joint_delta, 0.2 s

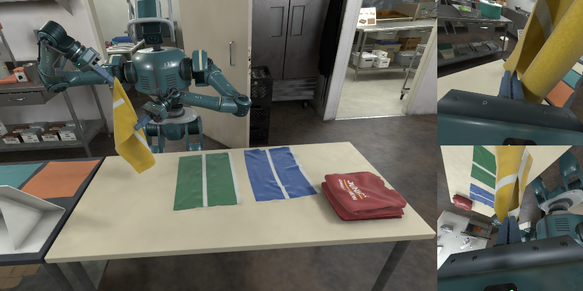R joints 99 31 -57 77 125 -107 -75, 442 -98 1271, -23 56 -79, -68 -68 -28, 2. L joints 64 34 -72 129 20 -55 56, 460 -41 1088, 68 -66 -31, -70 -72 0, 2. Torso joints 417. Base. Camera 1330 273 1524, -85 0 -53, 3 100 -5

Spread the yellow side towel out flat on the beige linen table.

R501502501505502501503498 L500500500504498496501498 B477498500
